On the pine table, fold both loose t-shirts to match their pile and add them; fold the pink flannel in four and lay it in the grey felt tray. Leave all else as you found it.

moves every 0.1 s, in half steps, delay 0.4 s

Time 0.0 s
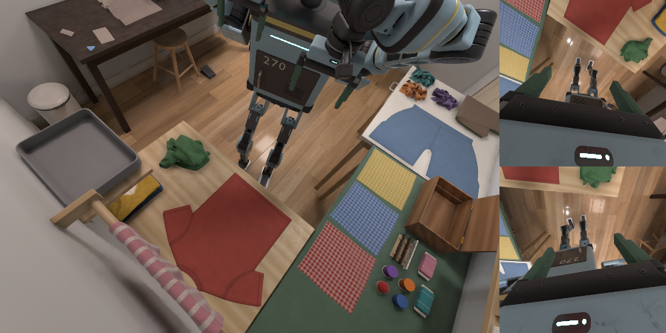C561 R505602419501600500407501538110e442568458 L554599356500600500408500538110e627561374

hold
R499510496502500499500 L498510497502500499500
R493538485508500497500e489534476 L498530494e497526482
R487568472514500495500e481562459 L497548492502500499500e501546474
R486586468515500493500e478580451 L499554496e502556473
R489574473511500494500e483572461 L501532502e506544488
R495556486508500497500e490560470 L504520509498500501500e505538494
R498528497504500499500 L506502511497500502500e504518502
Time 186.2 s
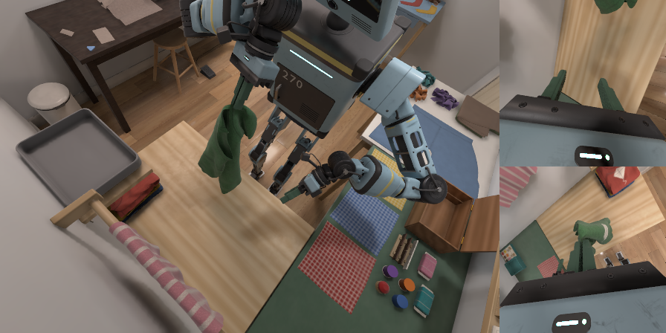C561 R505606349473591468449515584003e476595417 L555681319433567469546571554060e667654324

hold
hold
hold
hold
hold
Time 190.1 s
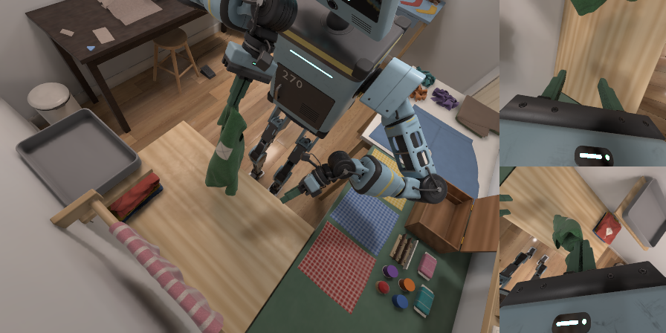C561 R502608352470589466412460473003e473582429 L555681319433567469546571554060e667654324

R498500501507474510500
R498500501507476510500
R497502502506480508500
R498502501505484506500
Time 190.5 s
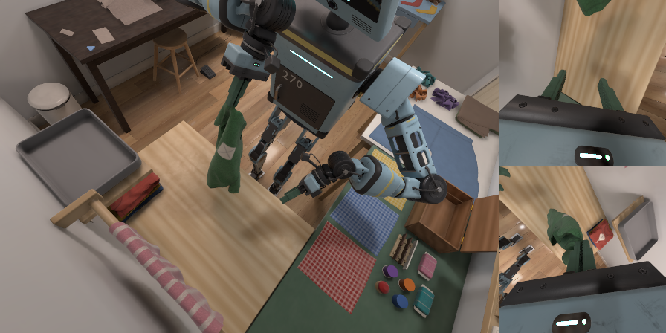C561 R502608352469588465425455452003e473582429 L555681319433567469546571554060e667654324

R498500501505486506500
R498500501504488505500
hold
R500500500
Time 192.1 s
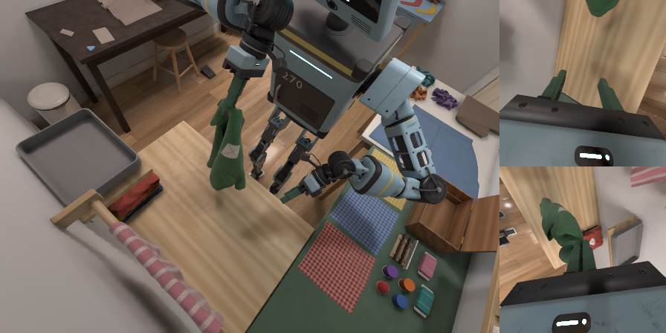C561 R501608353470588464443453433003e472582430 L555681319433567469546571554060e667654324

hold
hold
hold
hold
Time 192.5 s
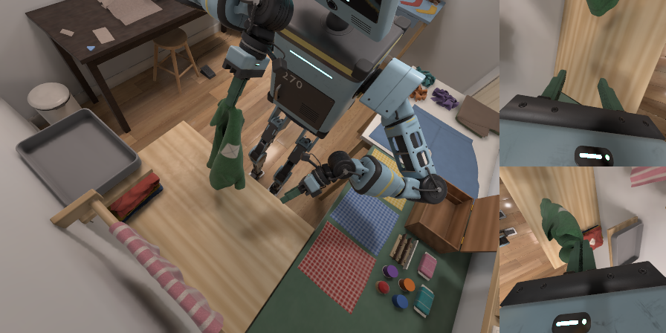C561 R501608353470588464443453433003e472582430 L555681319433567469546571554060e667654324

hold
hold
hold
hold
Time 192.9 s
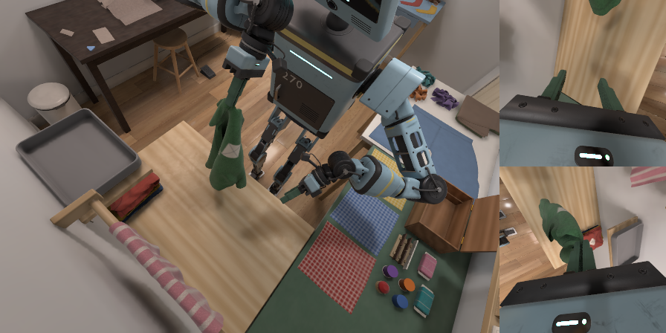C561 R501608353470588464443453433003e472582430 L555681319433567469546571554060e667654324

hold
hold
hold
hold
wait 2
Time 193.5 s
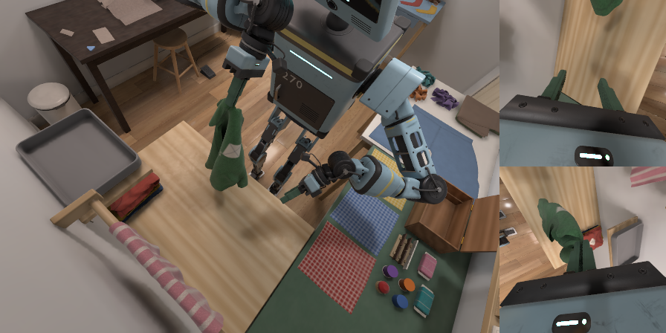C561 R501608353470588464443453433003e472582430 L555681319433567469546571554060e667654324

hold
hold
hold
hold
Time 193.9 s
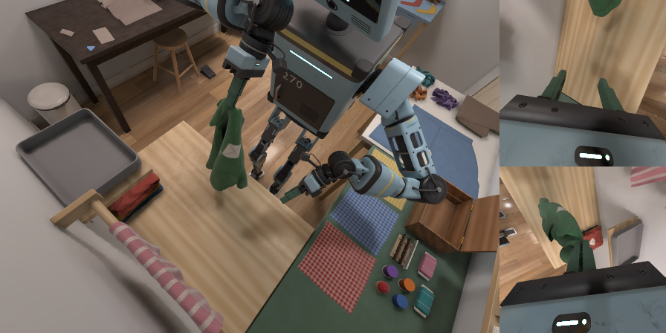C561 R501608353470588464443453433003e472582430 L555681319433567469546571554060e667654324

hold
hold
hold
hold
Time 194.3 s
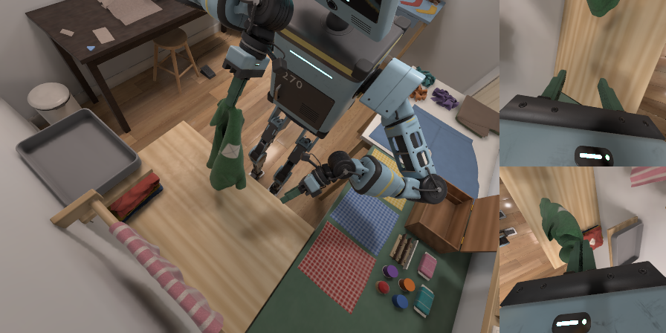C561 R501608353470588464443453433003e472582430 L555681319433567469546571554060e667654324

hold
hold
hold
hold
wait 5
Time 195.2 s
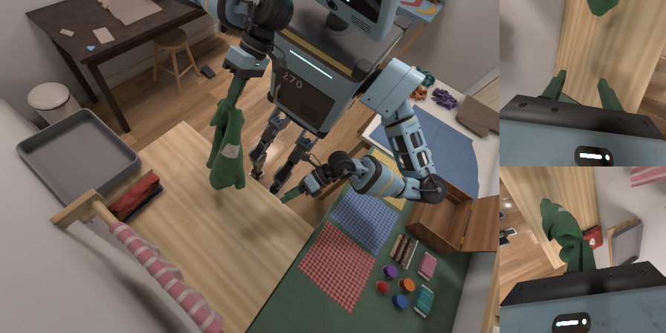C561 R501608353470588464443453433003e472582430 L555681319433567469546571554060e667654324

hold
hold
hold
hold
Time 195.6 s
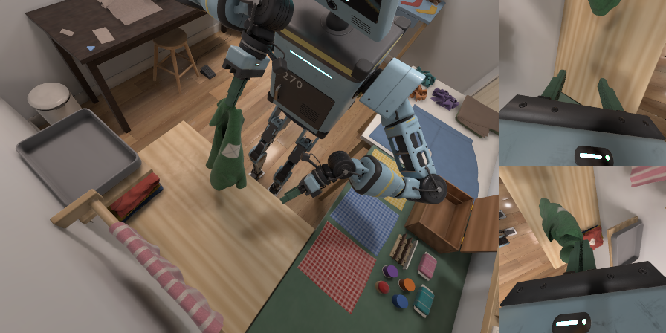C561 R501608353470588464443453433003e472582430 L555681319433567469546571554060e667654324

R498500497500502500500 L496498501501498504500
R495500494499504498500 L491496502504494509500
R494500489496508498500 L487496502506492511500
R493500488495510496500 L484496502505490514500
R492500489495510496500 L481494502505490516500
R492500489495510496500 L480494503506490518500
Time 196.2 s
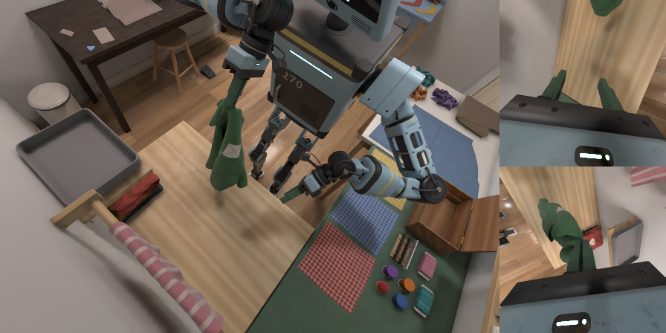C561 R501608352469588464442453434003e472582430 L554681319432566469544571554060e667655325

R492500486494512495500 L480494503507488520500
R491500484494514495500 L478492504509486521500
R488500484494514495500 L476492505509486521500
R488498484494514495500 L478494507509486521500
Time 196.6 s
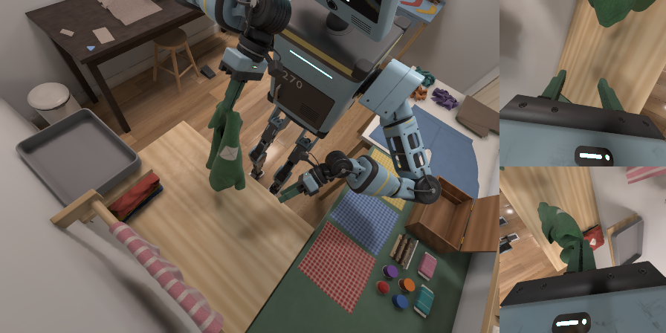C561 R499608350469588463436452440003e472583429 L551679320427560466532573560060e665660326

R488500484494514495500e503496500 L478494507509486521500
R489500483491516494500e505496496 L479494509509486521500
R488498481491516494500 L478494511508484524500
R487500482494516495500 L480494513510484523500
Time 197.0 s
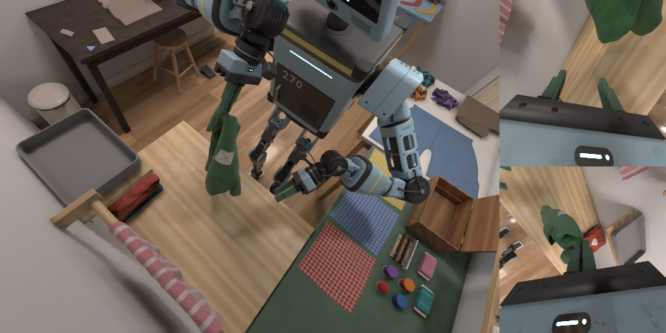C561 R497609346469587462428452449003e473584428 L546678321422550462515573567060e662668331

R487500482494516495500 L480494513511488522500
R489500483492514493500 L479494516511490522500
R489500483492514493500 L479496519515492523500
R488498484492514496500 L477496520518494524497
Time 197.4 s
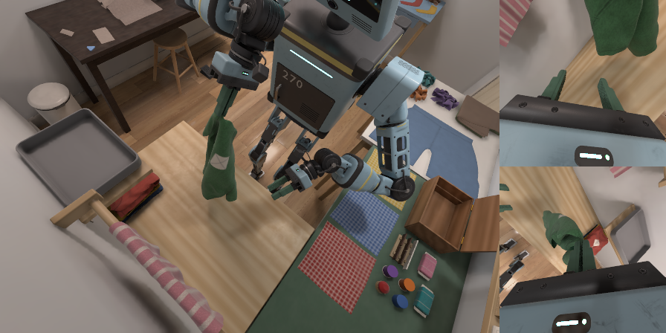C561 R494608343468586461421453460003e473584427 L541677323419539456495569572060e658678338

R489498486493514498500 L477496523521494524500
R492500486495512496500 L475496524522494526500
R492500486494512495500 L475496527523494527500
R492500489494510495500 L475494527522492526500
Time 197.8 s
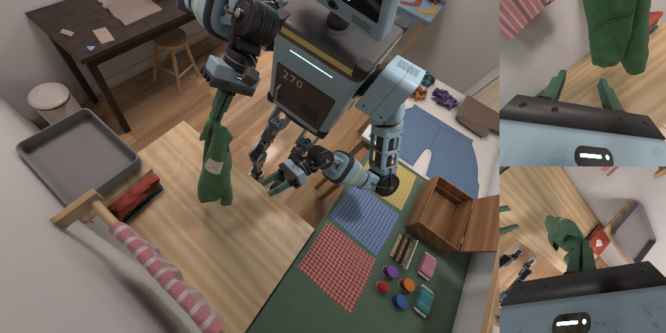C561 R492608339468586461415455472003e474585425 L536675326416530454478559578060e654686347

R493498490495508496500 L474496525521492527500
R493498490496508498500 L472496526521494527500e473528563
R494500492496508498500 L475498527521494524500
R498500494 L478496524520494523500
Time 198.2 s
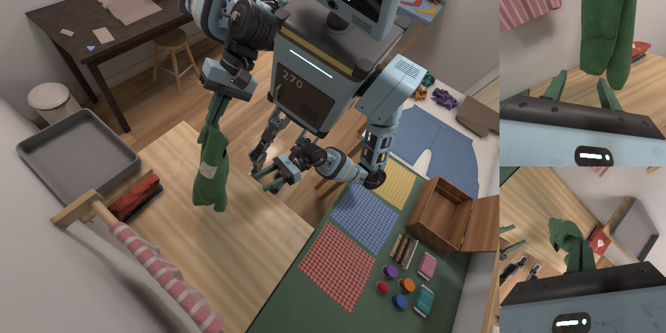C561 R490609336466585460412457482003e475585424 L531674331413521455465539585057e648694359

R498500497499502498500 L479496521517496522500
L482498519516496521497
R500500500 L487500515514496515500
L488498511510496510500
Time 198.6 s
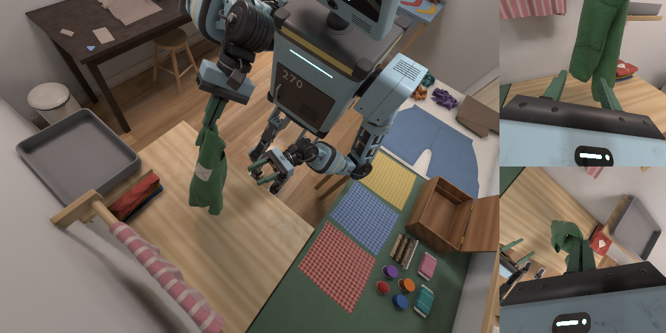C561 R488608334466585459410458488003e476585423 L525673337413511452455518587057e641700373

L492500506505498506500
L497500502
hold
hold
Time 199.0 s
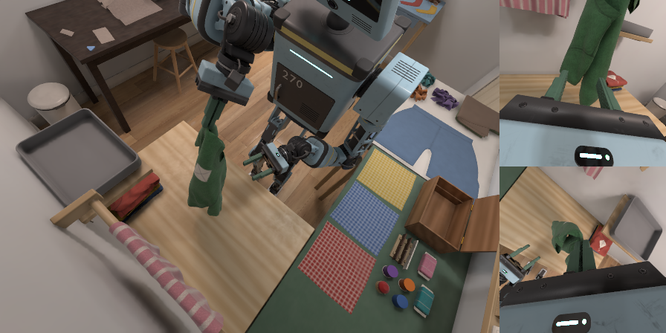C561 R488608334466585459410458489003e476585423 L521673340413505451451502587054e637702384

hold
hold
hold
hold
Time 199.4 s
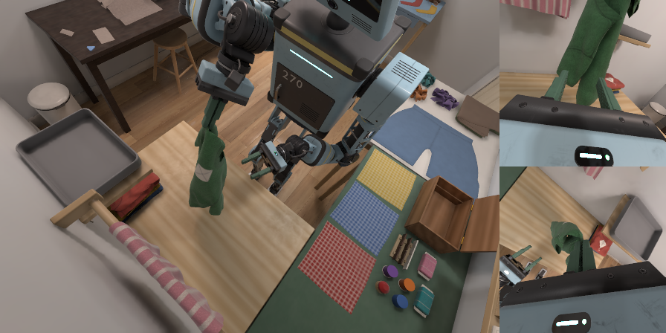C561 R488608334466585459410458489003e476586423 L521673341413504450450500587054e636702385

R501498502
hold
hold
hold
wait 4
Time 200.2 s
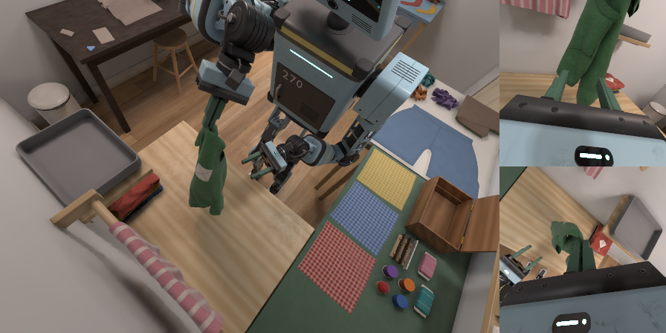C561 R488608334466585459410458489003e476585423 L521673341413504450450500587054e636702385

R500500500499504498500 L494498499500498500500
R500500500498508497500 L489498496500494500496
R500500500496510495500 L484498495500492500500
R500500500495512494500 L480496493500492500500
R500500500495514494500 L477494493500490500500
R500500500494514495500 L477496493500488500500
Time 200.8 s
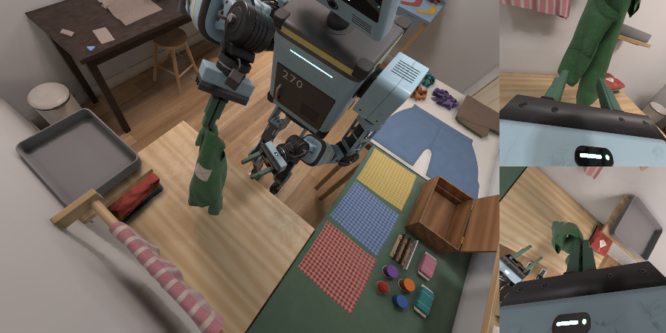C561 R488608334466585459409459491003e476585423 L520672341414504449449500586054e634702386

R500500500495508496500 L486498495e478500501
Le500500470
L499500498500500500496e508500461
R502498499499506498500 L492498496500496500500e491498482
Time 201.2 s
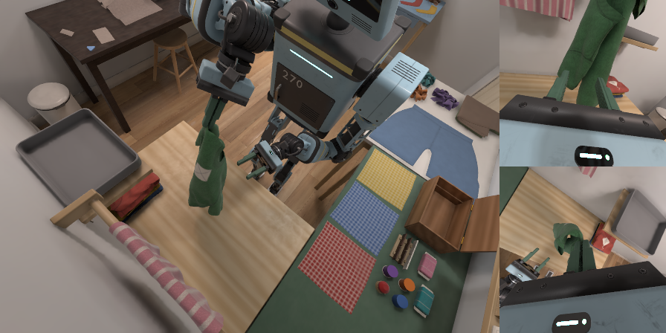C561 R488608334466585460407463501003e476586422 L515671339418503443443500582050e626703392

R500498500496512495500 L481498495500490500500e470498507
R498500501494514492500 L477496493500490500500e462498513
R498500501494512492500 L478496494502490499496e466498508
R500500500496510495500 L482496493500492500500e473496501
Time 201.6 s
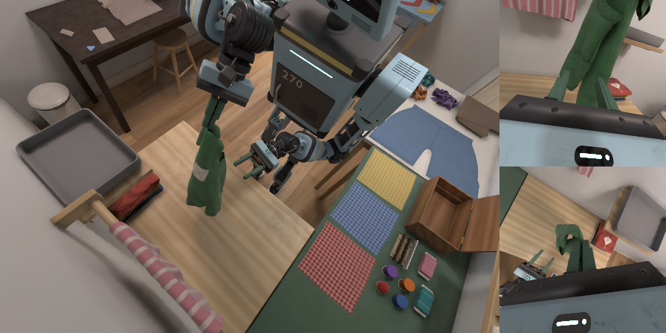C561 R489608334466585459407464504003e476586422 L514671338419503441441500581046e625703387

R502498499498508497500 L486496495500494500500e481496495
R502500499499506498500 L493500498500496500500e491498494
hold
hold
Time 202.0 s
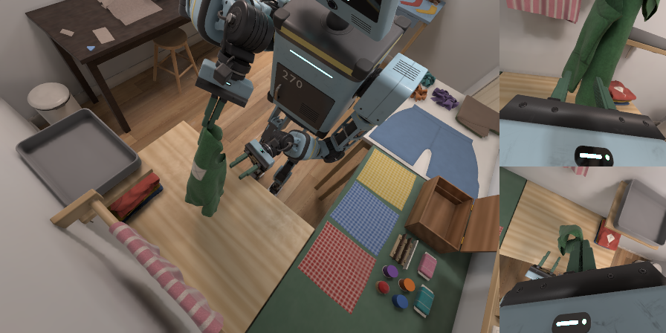C561 R488608334466585459406469514003e476586422 L509670337424504435435500576042e618702388

hold
hold
hold
hold
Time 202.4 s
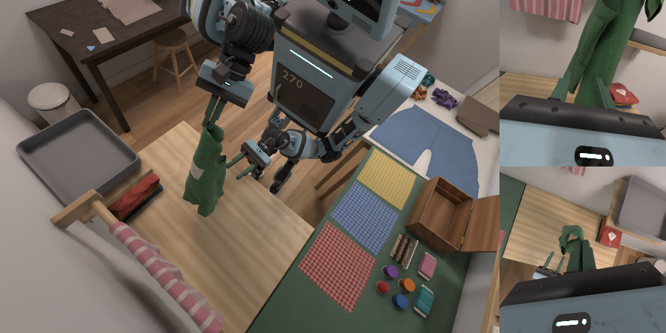C561 R488608334466585460406470518003e476586422 L508670336425503433433500575042e617702387

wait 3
L498498494500504500500
L496496485500508500500
L495492476500512500500
L493492475500514500497
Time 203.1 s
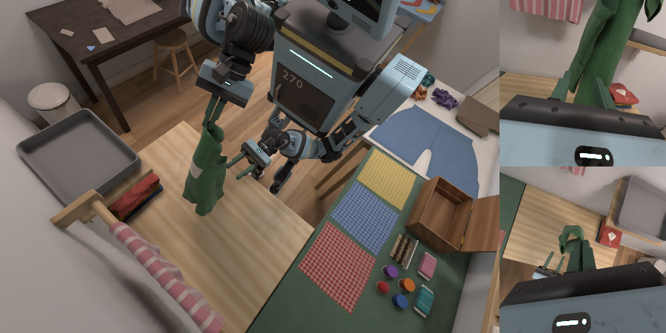C561 R488608334466585460406470517003e476586422 L508670336425503434433500575042e617702387

L493494478500512500500
L493496480500510500500
L489498486
L489500488
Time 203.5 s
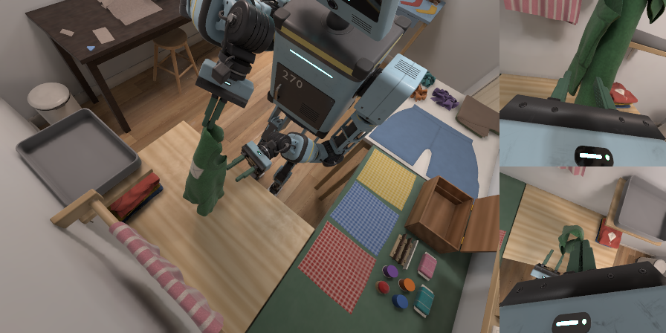C561 R489608334466585460406470517003e476586422 L507669333421503439439500579041e619701378

L488500491
L488498494
L488500494
L490502493
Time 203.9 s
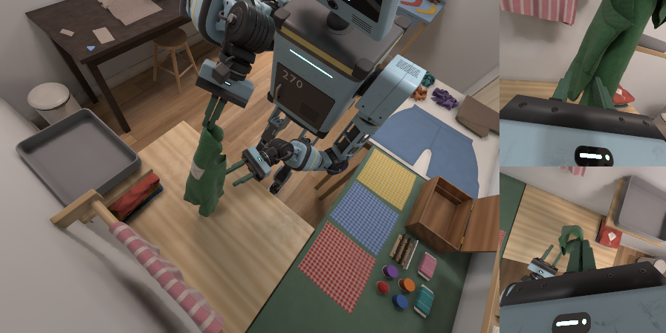C561 R489608334466585460406470517003e476586422 L505668329418503443443500582039e618700372

L491500492
L491498492
L490500490
L490502490
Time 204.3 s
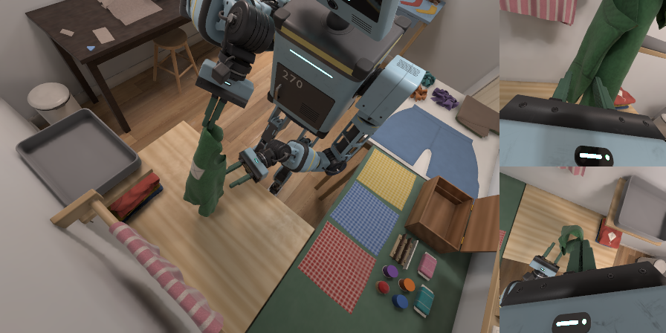C561 R488608334466585460406470517003e476586422 L503668327418503443443500582039e616699371

L493500490
L494500492
L494500492
L494500495
